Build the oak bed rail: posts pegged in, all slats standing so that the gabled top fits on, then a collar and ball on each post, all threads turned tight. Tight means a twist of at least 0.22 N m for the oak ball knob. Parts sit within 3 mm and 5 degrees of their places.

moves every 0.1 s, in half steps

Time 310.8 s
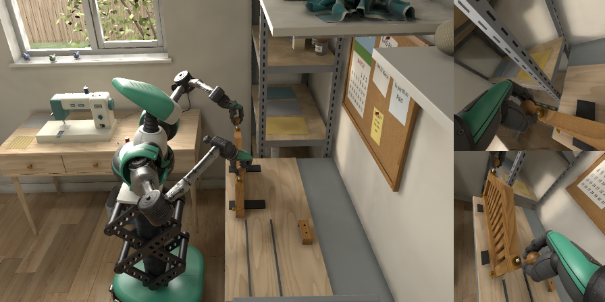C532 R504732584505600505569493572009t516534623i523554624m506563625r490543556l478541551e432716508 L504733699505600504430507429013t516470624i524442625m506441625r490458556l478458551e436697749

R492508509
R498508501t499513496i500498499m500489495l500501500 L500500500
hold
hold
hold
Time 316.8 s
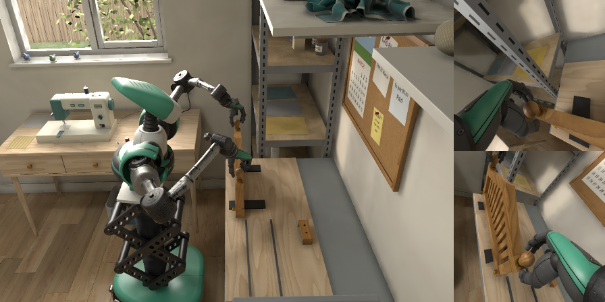C532 R504733585500600501572499570045t515517624i524576625m506577625r490540566l478539560e435714509 L504734699500600499429499430045t515484624i524423625m506423625r490460566l478461559e435697750

R497498500500512500500t500501500i500499500m500499500 L499498498500510500500t500499501i500502501m500502500
R498498501500512500500t501506499i500497499m500498499r500500499l501501499 L499498498500512500500t500495499i500501500m500502499r500500499l501500499
R500500500500516500500t501509498i499497499m500497499r500500497l501500497 L500498500500514500500t499500500i500501500m500502500r500500501l501500500
R500500500500522500500t501512498i499494499m500494498l501500497 L500500500500520500500t500496500i500505500m500504500r500500501
R500498500500536500500m500495499r500500497l501500497 L500500500502534499500m500504500
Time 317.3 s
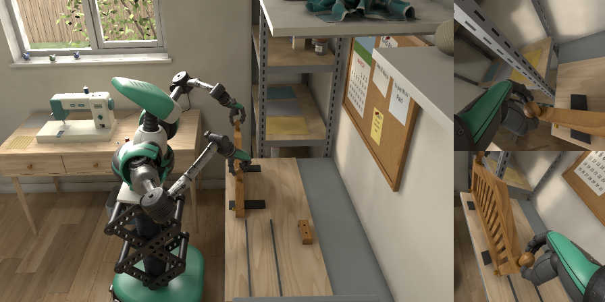C532 R503733585500600501581499559031t515526623i523571625m506573625r490540564l479539557e434714509 L504734699500600499420499440034t515478624i524428625m506429625r490460566l479461559e433699752

R501496502500550500500t501508498i500494499m500493498r500500497l501500497 L498498501502548499500t500496500i500504500m500504500
R500496503500564500500r500500497 L500498503500558500500t500496500i500503500
R500498503499572498500t501509498m500493499r500500497l500500498e526474518 L500500503498564501500m500501500r500500499
R500498503499578498500r500500497l500500498 L501498502499564498500t500492498i499504499m500503499r500500497l500500498
R500498503500580500500t502510498i499495499l500501498 L500498500499564498500t500488497i499505498m500505498
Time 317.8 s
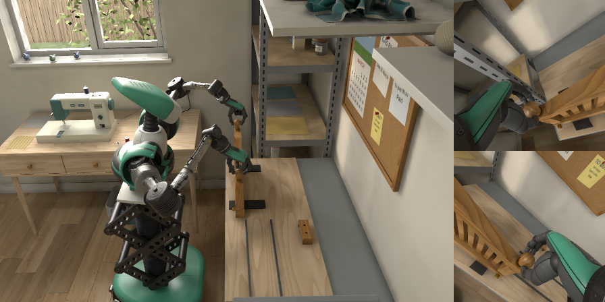C532 R504733586501600501600499504029t515526623i524570625m506571625r491540559l479539553e440709512 L504734699500600499401500488028t516476624i524432626m506432625r490460566l479461559e424709757

R501498502500582500500r500501498e551462541 L500498500500564500500r500500497l500500497
R503500500498582501500 L500498500500562500500t500488497i499507499m500506498r500500497
R501500502500582503500e547452552 L500498500499560498500r500500497l501500498
R501498504501582502500t501511498r499501499l500501499e532432556 L500498500499560498500t499488497r500500497l501499498
R500498503498582501500e521418564 L499498498500560500500r500500497l501499498
